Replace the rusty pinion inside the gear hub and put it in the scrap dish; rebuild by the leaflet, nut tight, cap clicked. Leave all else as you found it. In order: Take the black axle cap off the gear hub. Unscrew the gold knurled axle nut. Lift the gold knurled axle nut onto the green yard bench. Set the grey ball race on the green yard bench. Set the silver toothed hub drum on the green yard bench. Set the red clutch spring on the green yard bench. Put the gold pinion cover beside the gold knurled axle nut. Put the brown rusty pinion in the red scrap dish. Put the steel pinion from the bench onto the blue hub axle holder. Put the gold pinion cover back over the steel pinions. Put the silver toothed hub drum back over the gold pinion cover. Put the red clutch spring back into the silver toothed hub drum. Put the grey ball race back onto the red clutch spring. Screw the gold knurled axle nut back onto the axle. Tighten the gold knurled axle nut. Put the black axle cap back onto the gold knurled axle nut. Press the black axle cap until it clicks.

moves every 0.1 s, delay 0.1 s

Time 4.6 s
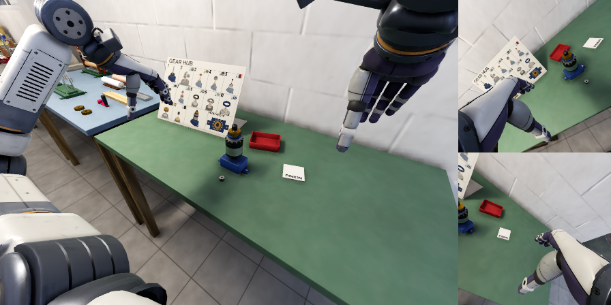C537 R547537317500600500559500580096t515488623i521606624m504606625r487607622l472604602e596503244 L445551369500600500440500420096t515512623i521394624m504394625r487393622l472396602e384559313 E536537

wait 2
Ri501500500r500489501l500498501
Ri502500500m501500500r500458494l502476507
Ri502500500m502500500r502437467l506446496
Rm502500500r503450448l507440468
Rl505463455
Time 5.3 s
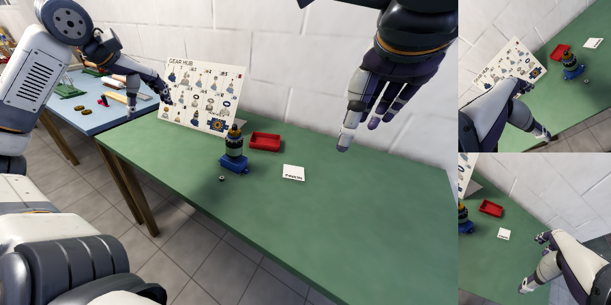C537 R547537317500600500559500580096t515488623i523605624m505606625r488561613l474576609e596503244 L445551369500600500440500420096t515512623i521394624m504394625r487393622l472396602e384559313 E536537

Rl501489465
Rl500500486
Rt500501500i500499500m500499500r500501495l500501494
R500499500t500512501i500485501m500488500
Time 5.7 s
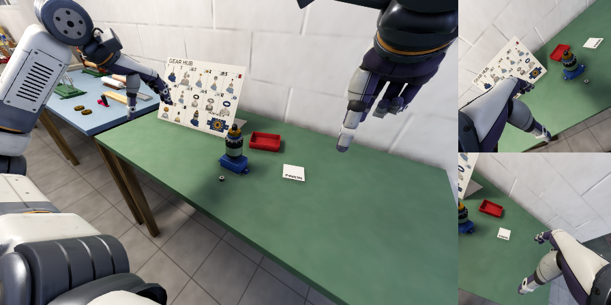C537 R547537317500600500559500580096t515488623i523606624m506606625r490539571l478538563e596503244 L445551369500600500440500420096t515512623i521394624m504394625r487393622l472396602e384559313 E536537

R500497500
R500497500t500514501i501487500m500488500
R500498500t500512500i501489500m500488500
Rt500513500i500488500m500488500
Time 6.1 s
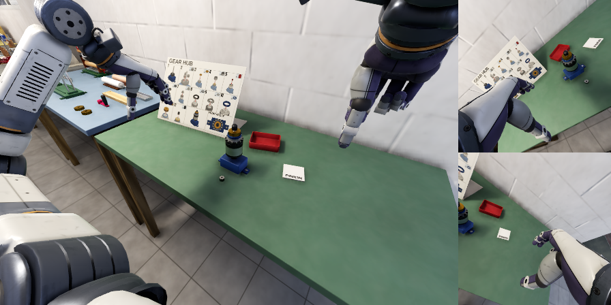C537 R547536317500600500559500580076t515501624i523590625m506594625r490540566l479539560e595502244 L445551369500600500440500420096t515512623i521394624m504394625r487393622l472396602e384559313 E536537

Rt500512500i500488500m500488500
Rt500511500i500488500m500488500
Rt500510500i500489500m500488500
Rt500509500i500495500m500489500
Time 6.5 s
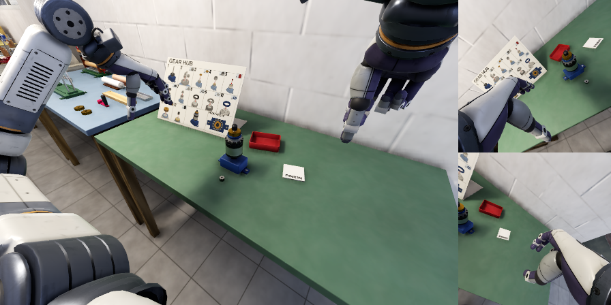C537 R547536317500600500559500580046t515516625i524575625m506578625r490540566l479539560e595502244 L445551369500600500440500420096t515512623i521394624m504394625r487393622l472396602e384559313 E536537

R499501499500500501500t500503500i500497500m500495500
R497503498499500503500t500503500m500497500
R495504497498501505500t500503499i500497499m500498499e501499498
R493505496497501508500t501513497i499493499m500493498r500500498l500500498e501498496
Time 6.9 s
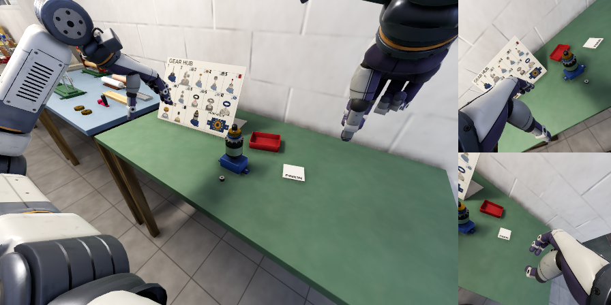C537 R546536316498600500559501580031t515523625i524569625m506569625r490540566l479539560e596503244 L445551369500600500440500420096t515512623i521394624m504394625r487393622l472396602e384559313 E536537

R491506494497501510500t500505499i500497499m500497499r500500499l500500499e503498495
R489507492496502512500t501511498i499495499m500495499r500500498l500500498e504500495
R486507490496503514500t499494502i500504501m500504501r500500501l500500501e504500494
R484507489495504516500e505500494
